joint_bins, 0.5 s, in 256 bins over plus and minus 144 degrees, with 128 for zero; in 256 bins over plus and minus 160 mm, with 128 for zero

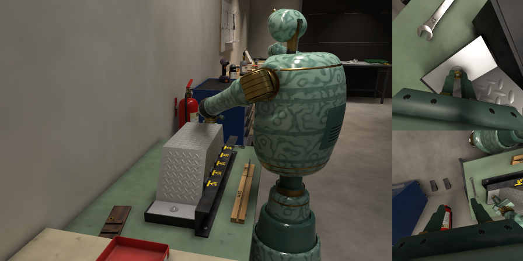R joints 79 84 -57 117 133 -112 41, 402 -393 361, 21 13 -97, -50 87 1, 60. L joints 68 -6 -83 49 92 -96 155, 508 -39 72, 0 0 -100, -94 34 0, 16. Torso joints 379. Base. Camera -551 1186 667, 66 -69 -31, -72 -69 0

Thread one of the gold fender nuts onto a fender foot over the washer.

128 128 128 128 128 128 128 140 128 128 128 127 128 129 127 0 128 128 128 128
